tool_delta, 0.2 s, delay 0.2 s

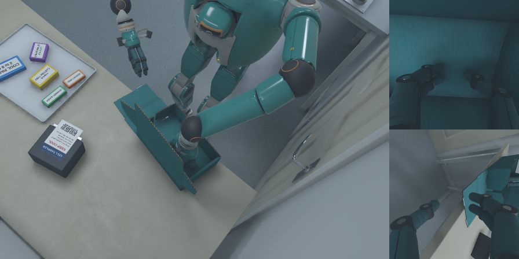R -22 1093 741, 33 66 -67, 31 -75 -59, 51, tips 0 -35 146, 12 34 147, -12 34 147. L 140 1093 409, -1 100 0, 64 1 -77, 34, tips 0 26 145, 12 -25 146, -12 -25 146. Base. Camera 1963, 15 89 42, 99 -17 0

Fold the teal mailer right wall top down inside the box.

R502450539497498502501t500499500i500501500m500501500 L500500510500500500506t500502501i500493502m500499500 B500500500
